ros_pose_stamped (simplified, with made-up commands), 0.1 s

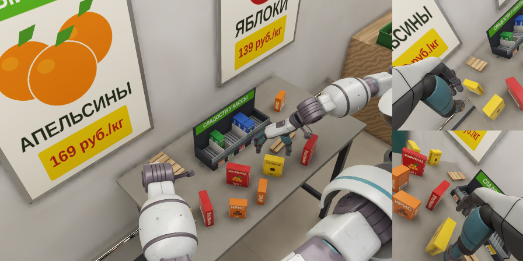R 524 -82 137, 1 1 -100, 82 57 1, 101, tips 21 -3 153, 34 119 155, 9 119 155. L 599 445 272, 0 0 -100, -95 30 0, 20, tips 21 -38 153, 34 -78 154, 9 -79 155. Base. Camera -105 829 1338, 55 -44 -70, -66 -75 -5
right_pose: {position: {x: 0.5244, y: -0.0816, z: 0.1366}, orientation: {x: -0.462, y: -0.887, z: -0.008, w: 0.001}}
right_gripper: {position: 0.1014}
right_thumb: {thumb_x: 0.0214, thumb_y: -0.0031, thumb_z: 0.1535}
right_index: {index_x: 0.0337, index_y: 0.1188, index_z: 0.1552}
right_middle: {middle_x: 0.0091, middle_y: 0.1186, middle_z: 0.1547}
left_pose: {position: {x: 0.5988, y: 0.4453, z: 0.2716}, orientation: {x: 0.591, y: -0.807, z: -0.001, w: 0.000}}
left_gripper: {position: 0.0200}
left_thumb: {thumb_x: 0.0212, thumb_y: -0.0378, thumb_z: 0.1529}
left_index: {index_x: 0.0338, index_y: -0.0778, index_z: 0.1544}
left_middle: {middle_x: 0.0094, middle_y: -0.0787, middle_z: 0.1549}
base: {forward: 0.0000, left: 0.0000, turn_left: 0.000}

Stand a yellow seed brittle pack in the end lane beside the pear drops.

right_pose: {position: {x: 0.5078, y: -0.0747, z: 0.1322}, orientation: {x: -0.497, y: -0.868, z: -0.005, w: 0.000}}
right_thumb: {thumb_x: 0.0212, thumb_y: -0.0033, thumb_z: 0.1535}
right_index: {index_x: 0.0337, index_y: 0.1190, index_z: 0.1552}
right_middle: {middle_x: 0.0091, middle_y: 0.1189, middle_z: 0.1547}
left_pose: {position: {x: 0.5995, y: 0.4459, z: 0.2714}, orientation: {x: 0.591, y: -0.807, z: -0.001, w: 0.000}}
left_gripper: {position: 0.0199}
left_thumb: {thumb_x: 0.0212, thumb_y: -0.0379, thumb_z: 0.1529}
left_middle: {middle_x: 0.0094, middle_y: -0.0788, middle_z: 0.1549}
base: {forward: 0.0001, left: 0.0000, turn_left: 0.000}
